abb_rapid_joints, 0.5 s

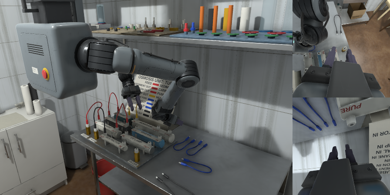R joints 75 31 -130 92 1 -60 -54, 587 -193 983, 81 -9 -57, 10 99 0, 27. L joints 55 26 -70 104 -67 3 43, 350 -77 1127, -29 -66 -69, -91 41 0, 36. Torso joints 625. Base. Camera -455 -900 1615, 69 64 -35, 67 -74 -3
T_ROB_R: MoveAbsJ [74.8,31.4,-130.3,92.4,1.1,-60.1,-53.9], vmax, fine, tool0;
T_ROB_R: g_MoveTo 27.5;
T_ROB_L: MoveAbsJ [55.5,25.6,-70.1,103.6,-66.9,3.3,43.3], vmax, fine, tool0;
T_ROB_L: g_MoveTo 36.1;
Set_torso [625.0];
Set_base [0.0,0.0,0.0];

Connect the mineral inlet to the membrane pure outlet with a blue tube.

T_ROB_R: MoveAbsJ [74.8,31.4,-130.3,92.4,1.1,-60.0,-53.9], vmax, fine, tool0;
T_ROB_L: MoveAbsJ [53.0,27.9,-70.9,103.7,-65.3,3.1,39.9], vmax, fine, tool0;
